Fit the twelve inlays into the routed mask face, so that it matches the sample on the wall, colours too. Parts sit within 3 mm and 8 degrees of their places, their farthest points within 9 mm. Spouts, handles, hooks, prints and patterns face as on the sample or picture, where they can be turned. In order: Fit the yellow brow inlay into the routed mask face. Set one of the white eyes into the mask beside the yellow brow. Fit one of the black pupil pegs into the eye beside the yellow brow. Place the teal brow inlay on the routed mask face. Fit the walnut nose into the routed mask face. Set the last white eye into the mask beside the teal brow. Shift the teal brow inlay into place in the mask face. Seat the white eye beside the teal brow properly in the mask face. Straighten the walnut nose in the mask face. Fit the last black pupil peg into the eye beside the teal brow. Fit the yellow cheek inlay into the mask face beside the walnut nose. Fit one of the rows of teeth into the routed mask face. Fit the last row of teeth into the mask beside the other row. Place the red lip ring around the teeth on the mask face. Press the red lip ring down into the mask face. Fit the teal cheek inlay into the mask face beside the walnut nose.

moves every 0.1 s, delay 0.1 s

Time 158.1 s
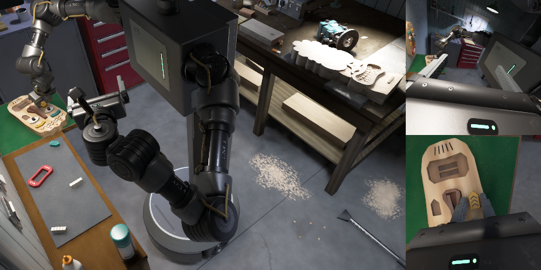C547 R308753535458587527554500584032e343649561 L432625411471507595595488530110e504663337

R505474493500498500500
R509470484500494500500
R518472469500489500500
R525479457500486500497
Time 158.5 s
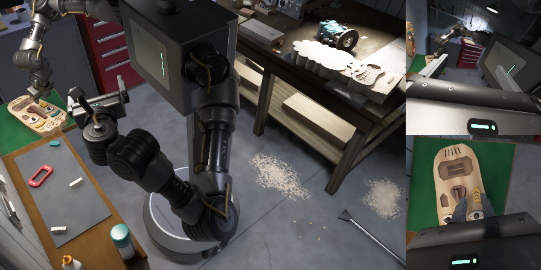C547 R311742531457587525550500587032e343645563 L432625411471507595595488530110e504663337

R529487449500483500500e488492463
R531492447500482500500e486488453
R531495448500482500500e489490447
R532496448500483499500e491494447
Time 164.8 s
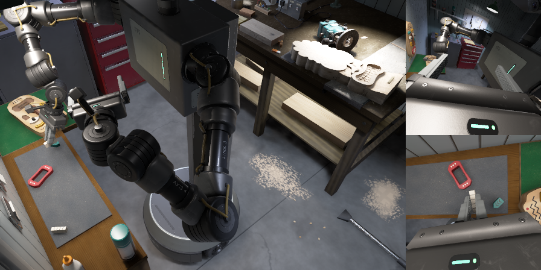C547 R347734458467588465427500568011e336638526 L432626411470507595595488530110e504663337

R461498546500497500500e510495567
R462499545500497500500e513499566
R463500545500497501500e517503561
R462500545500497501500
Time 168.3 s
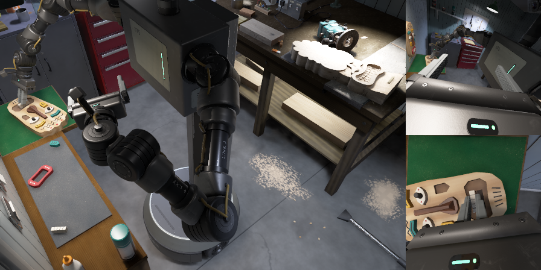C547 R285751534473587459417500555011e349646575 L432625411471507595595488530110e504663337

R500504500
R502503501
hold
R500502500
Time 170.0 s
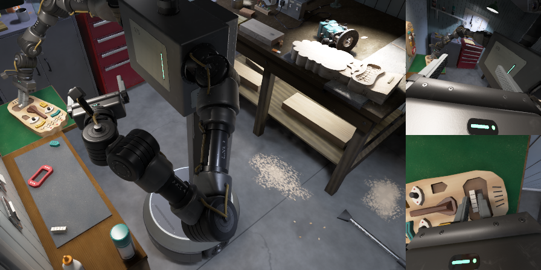C547 R285753534473587460417500555021e348647574 L432626411471507595595488530110e504663337

R505476492500499500500
R510471484500497500500
R517474469499496501500
R523480458499495500540
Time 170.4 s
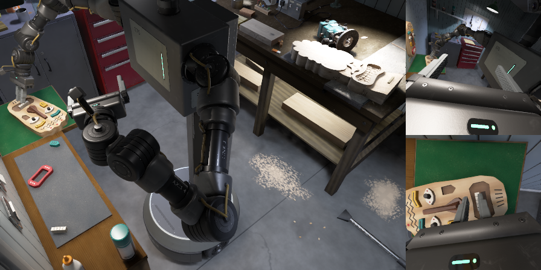C547 R287744531474587459416500554021e350642578 L432625411471507595595488530110e504663337

R527487451500494500540
R528491449500494500540
R529495449499494500538
R529495449499494500500
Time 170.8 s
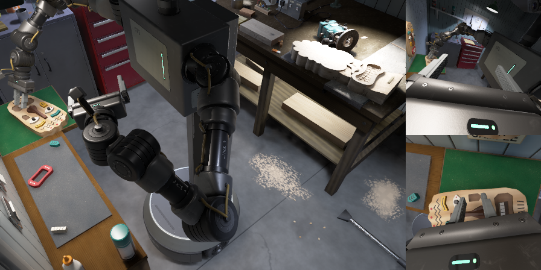C547 R297738512476587457412499548042e349639577 L432625411471507595595488530110e504663337

R529496449499494500500
R530497449499494500500
R530498449499494500500
R529498450499494500500
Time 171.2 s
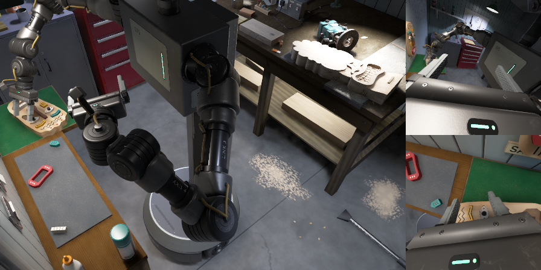C547 R308737492479586454409500540066e345640570 L432625411471507595595488530110e504663337

R529499449499494500500e487501465
R529499449500494500500e487501461
R528499449500494500500
R530499449499494500500
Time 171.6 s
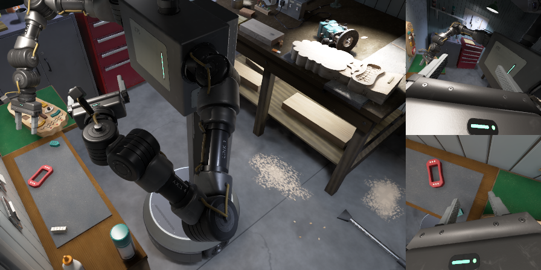C547 R320736472483586452406500533066e340641556 L432625411471507595595488530110e504663337

R529499449499494500500
R529500450499494500500
R529500450499494500500
R529500450499494500500e499504451
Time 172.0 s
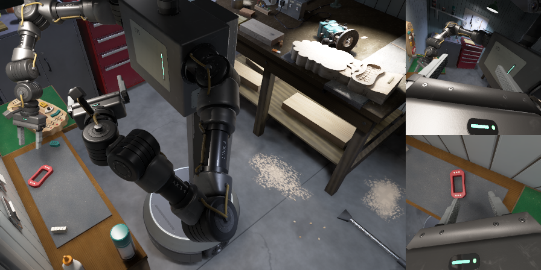C547 R332736451487586450403500525066e337644540 L432625411471507595595488530110e504663337

R529500450500494500500
R529500450500494500500
R529500450499494500500
R529501450499494500500
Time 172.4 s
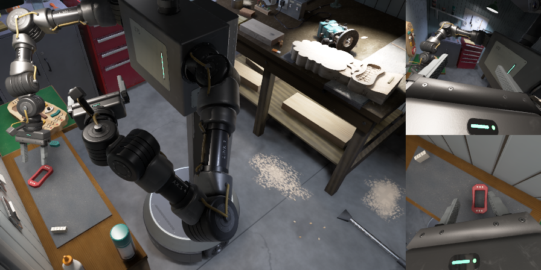C547 R343736431492585449401500516066e337646520 L432626411471507595595488530110e504663337

R527501453499494500500
R526501456499495501500
R524501458499495501500e514502458
R525502457499495500500
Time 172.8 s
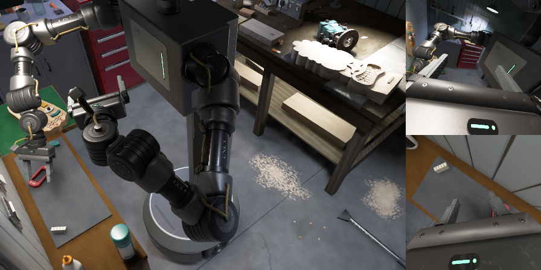C547 R354737412496585447400500509066e342649502 L432626411471507595595488530110e504663337

R524502458500495500500
R525503458500495500500
R524504458499495500500
R525506458499495500500
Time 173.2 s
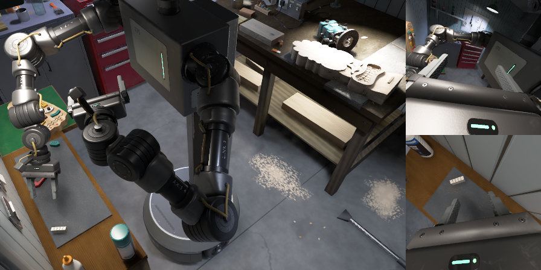C547 R364738394499585447400500501066e349650485 L432625411471507595595488530110e504663337

R523508462499496500500
R519510468499496500500
R513512478
R508513486
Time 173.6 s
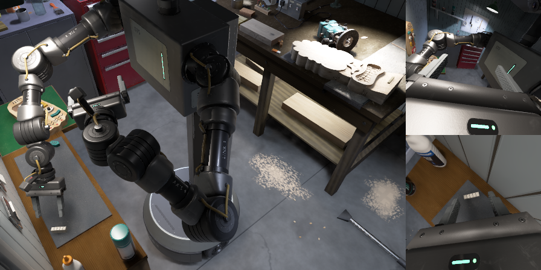C547 R373741379503584446400500495066e359654471 L432625411471507595595488530110e504663337

R504510493500499500500
R501506497
R501503499
R500502500
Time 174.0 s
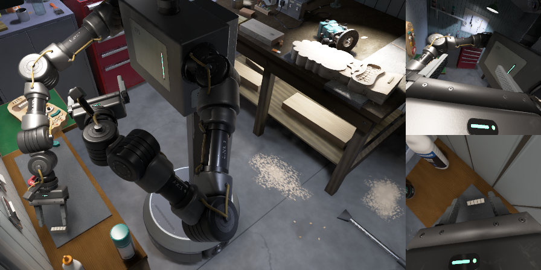C547 R375745375504584446400500493066e364657467 L432625411471507595595488530110e504663337

hold
hold
hold
hold
R500504501
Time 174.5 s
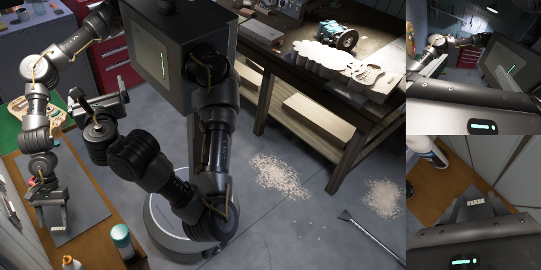C547 R375746375504584446400500493066e364658467 L432625411471507595595488530110e504663337

R500510501
R501515501
R501516501
R500515501
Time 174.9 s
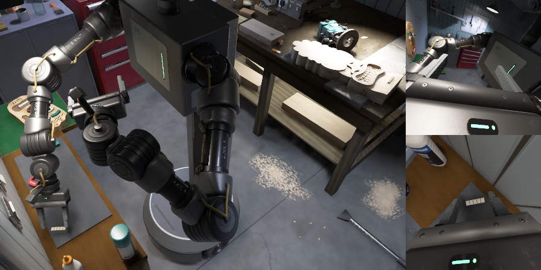C547 R375750375504584446400500493066e365660467 L432625411471507595595488530110e504663337

R500513501
R500510500
R501507500
hold
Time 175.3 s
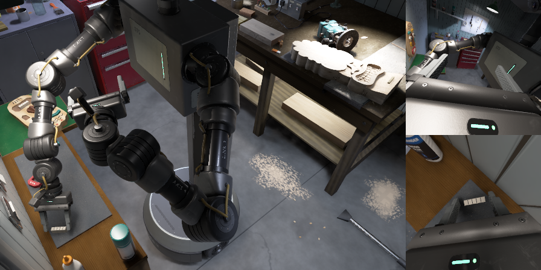C547 R376755375504584446400500493066e368664467 L432625411471507595595488530110e504663337

hold
R500500500500500500460
R499500500500500500460
R500500500500500500460
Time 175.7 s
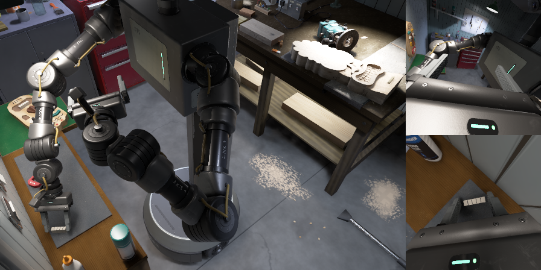C547 R376755375504584446400500493053e368665466 L432625411471507595595488530110e504663337

R500500501500500500460
R500500501500500500490
R500500501500500500490
R500500500500500500490
hold
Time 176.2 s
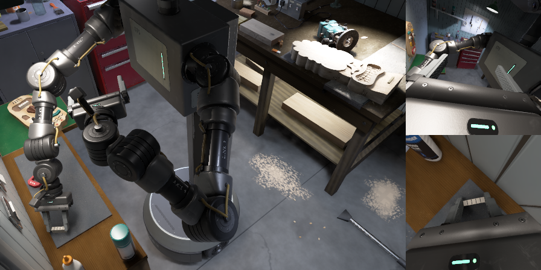C547 R376755375504584446400500493048e368665466 L432625411471507595595488530110e504663337

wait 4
R500492500
R499483501500501500500
R496471506500503500500
R492465513500505500500
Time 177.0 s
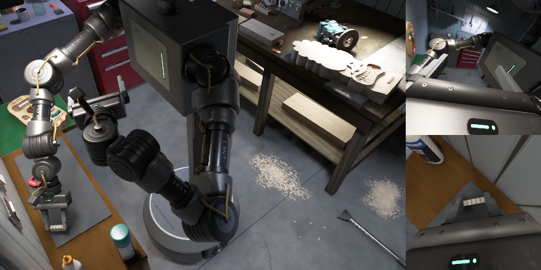C547 R375751376503584446400500494048e367662467 L432626411471507595595488530110e504663337

R483465526500510500500
R475471539500516500500
R469479549500519500500e467484541
R468486551500520500500e472487540
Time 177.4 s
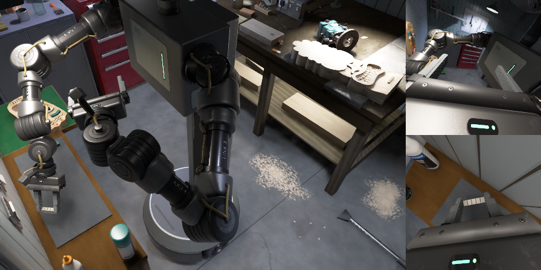C547 R369739385496584446400500508048e355654477 L432626411471507595595488530110e504663337

R467490553500521500500
R468493552500521500500
R467495553501521500500
R467496553501521500500
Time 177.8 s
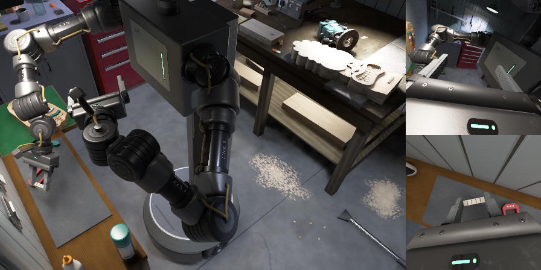C547 R355734408479584449408500538048e345650493 L432625411471507595595488530110e504663337

R467496553500521500500
R468497553500521500500e489493536
R468498553501521500500
R468497553501521500500
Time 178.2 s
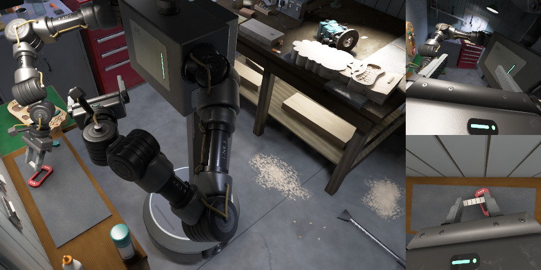C547 R342733429466584457423500563048e340649509 L432625411471507595595488530110e504663337

R468498553500521500500
R468498553500521500500
R469499554500521500500
R469499554501521500500e497493531
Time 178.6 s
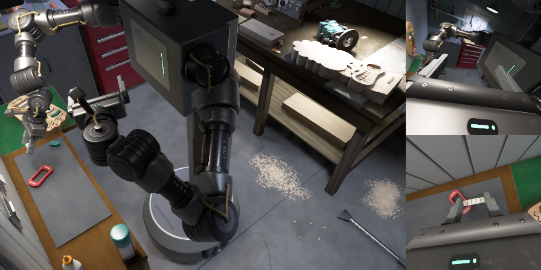C547 R329732451455584469444501583048e337647523 L432625411471507595595488530110e504663337

R469500554501521500500e499494530
R469499554501521500500e500494530
R470500554500520500500e502495532
R469500554500521500500
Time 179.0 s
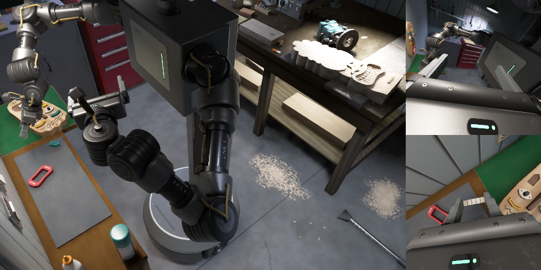C547 R317731472448584484470500595048e337645536 L432625411471507595595488530110e504663337

R469501554500521500500
R470501554501521500500
R473501551501519500500
R475501547500518500500
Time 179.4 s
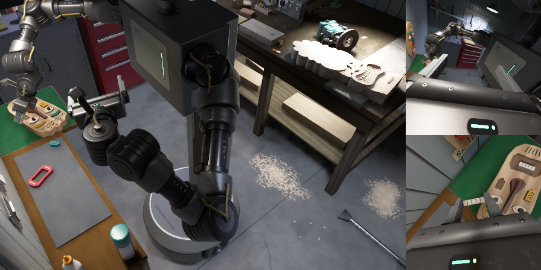C547 R304732494446584499499500600048e338643548 L432625411471507595595488530110e504663337

R475502546500518501500
R476503545500517500500e504497514
R476504545500517500500
R476505545500517500500
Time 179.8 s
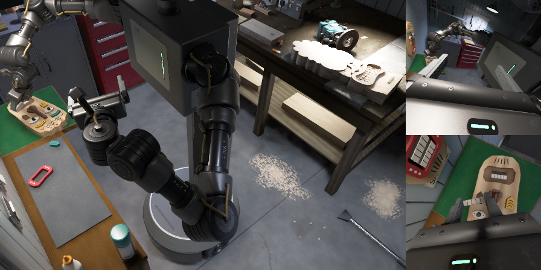C547 R296733511447584511520500598048e340643556 L432625411470507595595488530110e504663337

R476508546501518500500
R476512544500517500500
R479516539500515501500
R485519531500512501500
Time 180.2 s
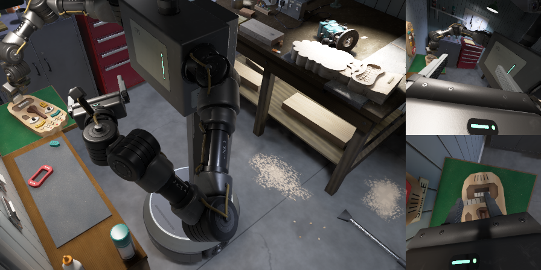C547 R285737531452584524546500589048e342644560 L432625411470507595595488530110e504663337

R491519519500507500500
R494517511500504500500
R497513505
R499508502500501500500
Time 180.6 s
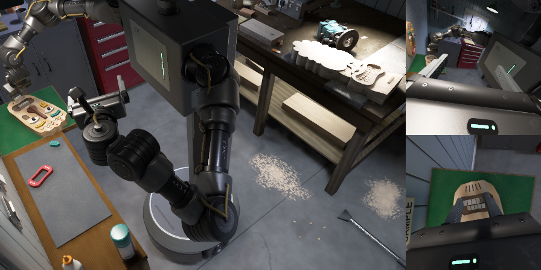C547 R281744538455584529554500584048e342648559 L432625411470507595595488530110e504663337

R501504501
R500502500
hold
hold
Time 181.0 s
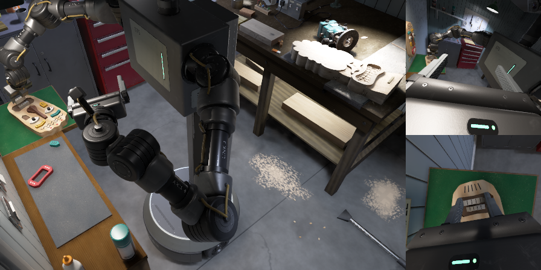C547 R281746539455584529555500584048e342650558 L432625411471507595595488530110e504663337

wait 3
R500500500
R500502499
R499503498
R499504498500500501500
R500504499
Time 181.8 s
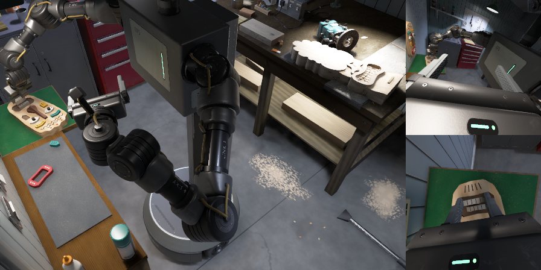C547 R281747538455584529555500584048e342650557 L432625411471507595595488530110e504663337

R501505500
R501505500
R500505500
R500505500
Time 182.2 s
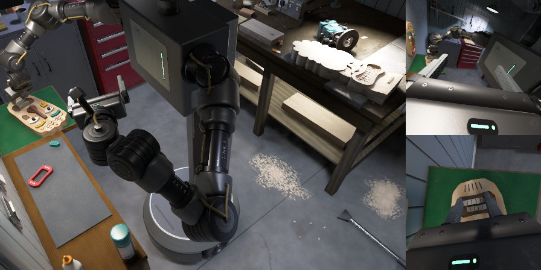C547 R281749538454584529555501584048e342651557 L432625411471507595595488530110e504663337

R500505500
R500504501
R500504501
R500504501
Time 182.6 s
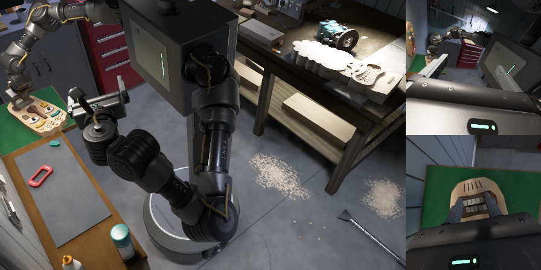C547 R281751538454584529555501584048e342653556 L432625411471507595595488530110e504663337

R501503499
R501502499e499499497
R500502500e498498495
R500503500e499500497
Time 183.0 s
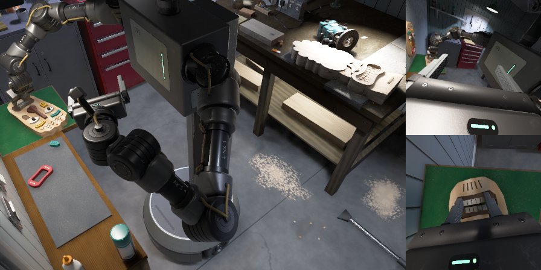C547 R281751538454584530555501584048e342653555 L432625411471507595595488530110e504663337

R500505500
R500507500
R500508500
R500508499
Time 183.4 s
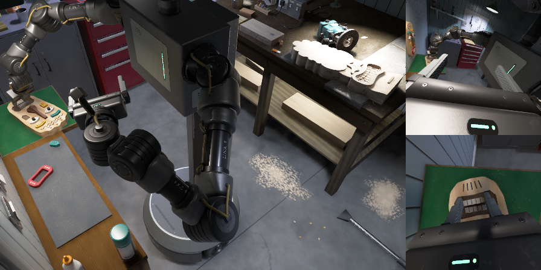C547 R281752538453584529555501584048e342653555 L433625411471507595595488530110e504663337

hold
hold
hold
R500502499499500499510
R500500499
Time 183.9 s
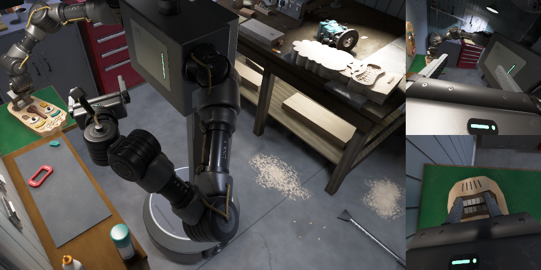C547 R281753538454583530555500584048e342653554 L433625411471507595595488530110e504663337

hold
R500498500
R500493500
R500487500
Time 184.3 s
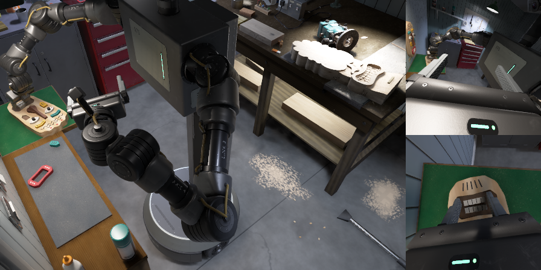C547 R281753538455584529555500584058e342653555 L432626411471507595595488530110e504663337

R500480500500500499500
R499477500
R499486500499500498500
R499499500498500497466
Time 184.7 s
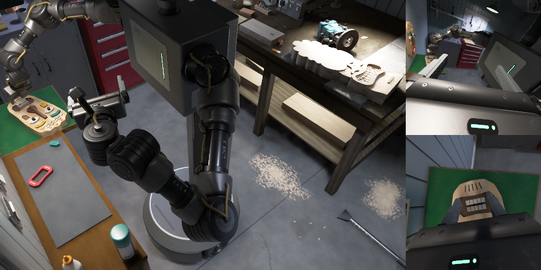C547 R280746538455585529555500584058e342649557 L432625411471507595595488530110e504663337

R499506501
R499507500
R500505500500500499500
R500504500
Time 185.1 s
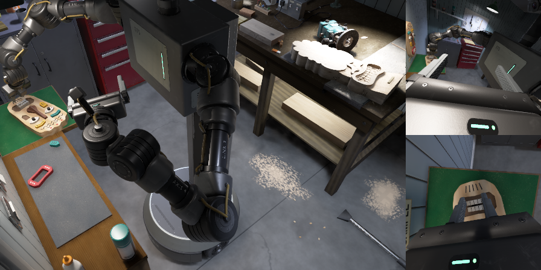C547 R280747538457586528555500584029e342649557 L432625411471507595595488530110e504663337

R500502500
hold
hold
R500500500
hold
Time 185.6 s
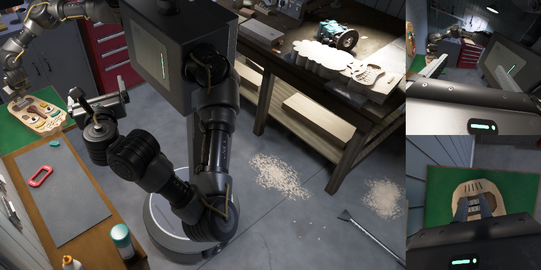C547 R280748538458587528555500584024e341650556 L432625411471507595595488530110e504663337

hold
R500501500
R500503500
R500505500
R500505500
R500505500
